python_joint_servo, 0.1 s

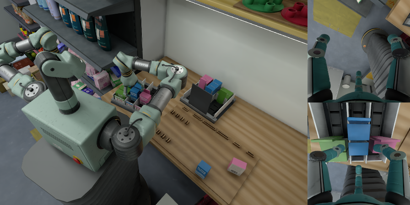R joints 92 6 -91 105 -135 114 2, 436 47 122, 17 -5 -98, -50 -86 -5, 74, tips 0 -47 147, 42 24 147, -35 20 146. L joints 110 89 -87 136 -122 133 -47, 273 401 205, 0 0 -100, 68 -74 0, 142, tips 0 82 147, 71 -41 147, -71 -41 147. Torso joints 382. Base. Camera -200 -450 929, 57 32 -75, 50 -87 1
right.servo_j([1.612, 0.100, -1.587, 1.836, -2.359, 1.988, 0.038])
right.gripper.move(0.074)
right.move_thumb(0.000, -0.047, 0.147)
right.move_index(0.042, 0.024, 0.147)
right.move_middle(-0.035, 0.020, 0.146)
left.servo_j([1.925, 1.555, -1.522, 2.376, -2.134, 2.328, -0.826])
left.gripper.move(0.142)
left.move_thumb(0.000, 0.082, 0.147)
left.move_index(0.071, -0.041, 0.147)
left.move_middle(-0.071, -0.041, 0.147)
torso.move(0.382)
base.move(0.000, 0.000, 0.000)

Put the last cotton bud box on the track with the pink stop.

right.servo_j([1.643, 0.185, -1.537, 1.939, -2.343, 2.057, 0.169])
right.gripper.move(0.082)
right.move_thumb(0.000, -0.049, 0.146)
right.move_index(0.043, 0.025, 0.147)
right.move_middle(-0.041, 0.024, 0.146)
left.servo_j([1.925, 1.554, -1.522, 2.377, -2.133, 2.329, -0.823])
